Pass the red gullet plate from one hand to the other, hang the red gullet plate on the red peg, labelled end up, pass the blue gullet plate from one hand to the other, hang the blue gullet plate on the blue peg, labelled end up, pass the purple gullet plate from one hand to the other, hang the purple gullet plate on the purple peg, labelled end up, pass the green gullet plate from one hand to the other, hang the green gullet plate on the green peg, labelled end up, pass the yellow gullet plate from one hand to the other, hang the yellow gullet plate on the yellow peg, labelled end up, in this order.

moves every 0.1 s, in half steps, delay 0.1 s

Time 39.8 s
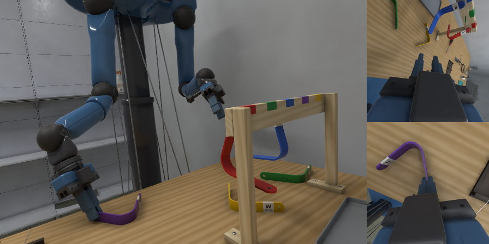C507 R435568380542589483462500408003e421490465 L527518437508562422449436443024e505490560

R516450514510508497500 L495502494497496504500
R531448524513514495500 L494504492497494504500
R542446532517516493500 L492506489496494502500
R552446538519518492500 L490508489495494503500
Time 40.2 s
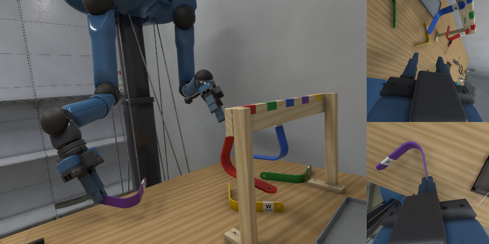C507 R440559383542590487455508411003e422491468 L526519435510561421452434443048e505490559

R565454543521522493500 L492506489496494505500
R573462550524524494500 L491506487496494505500
R579468551524522494500 L491506487496492505500
R581472550524522494500 L491508487496492505500
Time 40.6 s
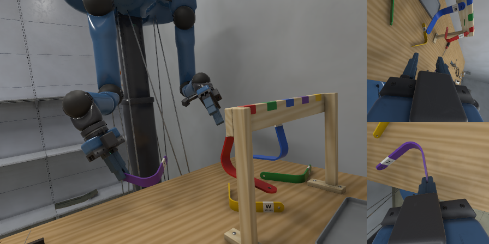C507 R454549393544590494441524423003e423491476 L524520432512558420457430443048e506490558

R580476553526524493500 L493508486495494503500
R582476552524524494500 L494506485496494505500
R582476552525522496500 L495508487497494504500
R582478552525522496500 L497508486497494504500
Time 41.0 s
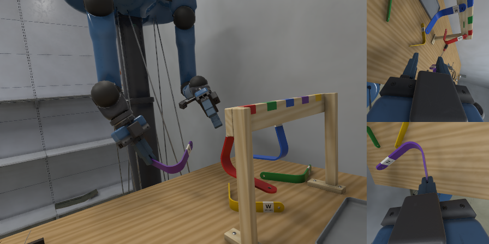C507 R472544404546589502429538441003e423491480 L522522429514556419462427443048e507490556

R582478552525524496500 L499508485496494505500
R581478550525524496500 L502508486495494503500
R571480544520518496500 L502508487495494503500
R554484535517514498500 L502504490497496504500
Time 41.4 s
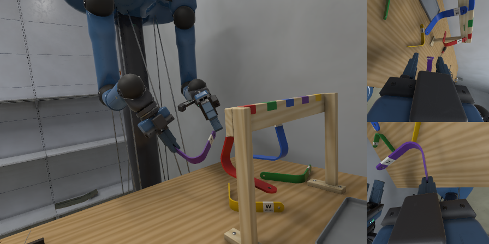C507 R490539416548587510421548462003e422491479 L522524425517554418467424444048e508491554

R540488524512512498500 L502504495499496503500
R529490516510508497500 L502502495
R517492511505504497500
R507496505 L500500500498500501500
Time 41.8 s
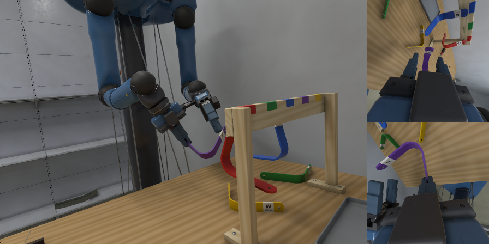C507 R498537421549586514419551473003e423491478 L522525424518553417469423444048e508491552

R503498501 L500500500
hold
hold
hold
L507518471500498500500
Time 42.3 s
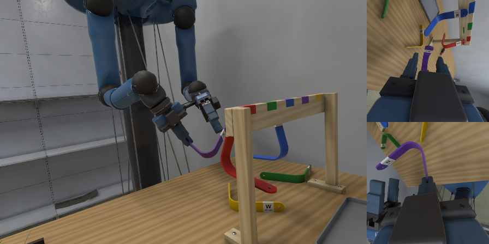C507 R498537421550586514419552473003e423491478 L522525424518553417470423444048e508491552

L514534445
L512532446
L509524461
L504510482
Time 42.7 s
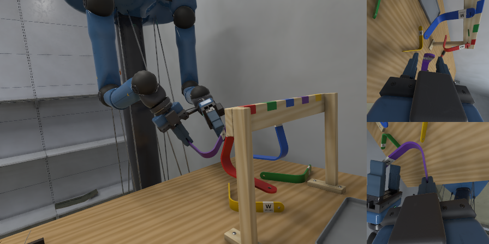C507 R498537421550586514419552473003e423491478 L525532413518553417470423444048e508491541

L501502497
hold
hold
hold
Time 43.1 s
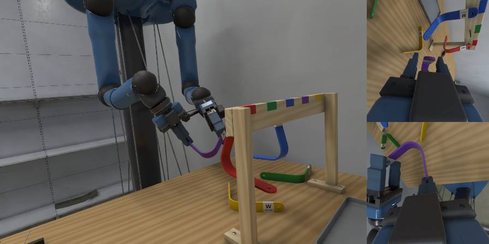C507 R498537421550586514419552473003e423491478 L525532413518553417470423444048e509491540

hold
L499500498501500497460
L500498500501500497460
L499498503500500500460
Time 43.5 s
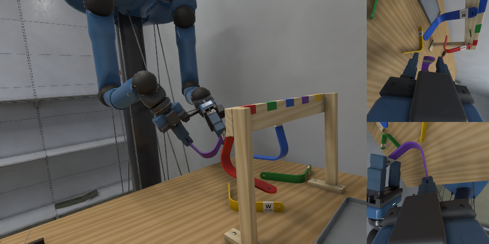C507 R498537421550586514419552473003e423491478 L525532412519553417469423444048e509491540

hold
L500500500500500500460
L499500498500500500472
L500500500
